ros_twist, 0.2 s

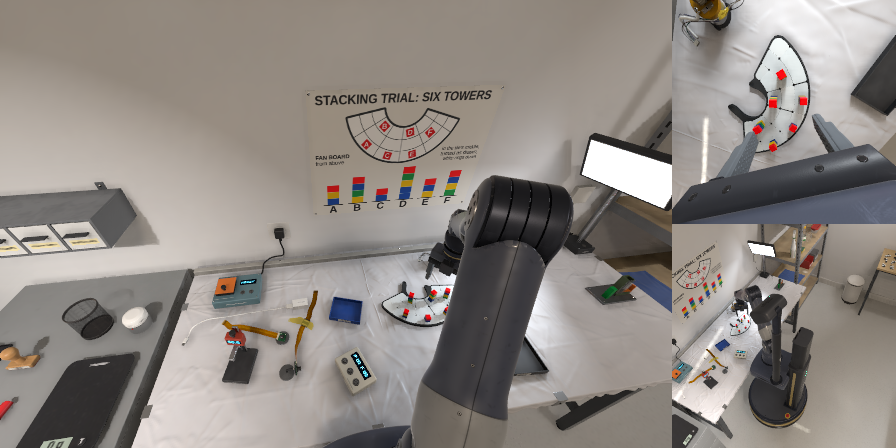R 487 -249 136, 1 0 -100, -74 -67 -1, 80. Base. Head -8 38. Camera 27 141 758, 78 -11 -62, -14 -99 0

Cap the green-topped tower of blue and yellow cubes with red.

twist: {linear: {x: -0.052, y: 0.011, z: 0.072}, angular: {x: 0.00, y: -0.01, z: 0.61}}
gripper: {position: 0.110}
cmd_vel: {linear: {x: 0.000, y: 0.000}, angular: {z: 0.00}}
head: {pan: 0.00, tilt: 0.00}
